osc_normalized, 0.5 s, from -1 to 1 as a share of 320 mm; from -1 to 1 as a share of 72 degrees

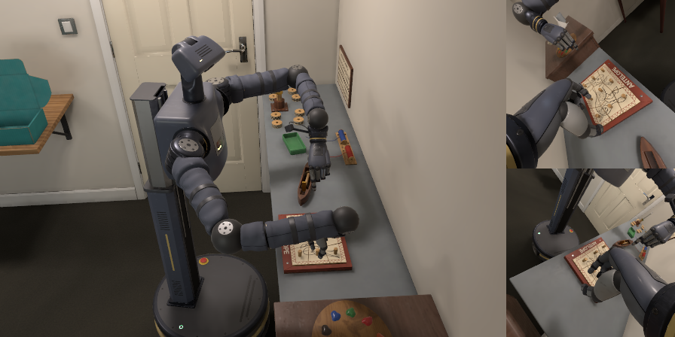R 490 -351 944, 0 0 -100, -59 81 0, 14, tips 15 27 124, 15 67 125, 6 43 74, -10 40 66, -21 39 59. L 460 -21 959, 0 -1 -100, -11 99 -1, 41, tips 15 -8 124, 15 -86 126, 6 -43 74, -10 -41 66, -22 -39 59. Base. Camera 527 -1388 1976, -17 80 -57, 98 17 -5

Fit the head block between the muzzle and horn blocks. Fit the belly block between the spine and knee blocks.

[0.000, 0.000, 0.000, 0.000, 0.000, 0.000, 0.72, 0.000, 0.000, 0.000, 0.000, 0.000, 0.000, 0.000, 0.000, 0.000, 0.000, 0.000, 0.000, 0.000, 0.000, 0.000, -0.013, 0.092, 0.001, 0.003, -0.002, 0.119, 0.14, 0.000, 0.000, 0.000, 0.000, 0.000, 0.000, 0.000, 0.000, 0.000, 0.000, 0.000, 0.000, 0.000, 0.000, 0.000, 0.000, 0.000, 0.000]
